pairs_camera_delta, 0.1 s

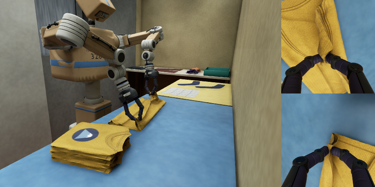R -10 114 785, 42 90 9, -87 37 33, 1, tips 0 -5 147, 0 12 147. L 78 -8 1087, 12 99 1, 77 -9 -64, 1, tips 0 1 145, 0 -16 145. Base. Camera 1169, 2 -97 -26

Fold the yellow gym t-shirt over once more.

R: position x=-2 y=+4 z=+3 rotation rx=-2.4 ry=-0.7 rz=-1.6 grip=-1 thumb thumb_x=+0 thumb_y=+18 thumb_z=-9 index index_x=+0 index_y=-24 index_z=-12 | L: position x=-18 y=+11 z=+8 rotation rx=+1.3 ry=+4.0 rz=-1.4 grip=-1 thumb thumb_x=+0 thumb_y=-13 thumb_z=-7 index index_x=+0 index_y=+20 index_z=-8 | base forward=+0 left=+0 turn_left=+0.0
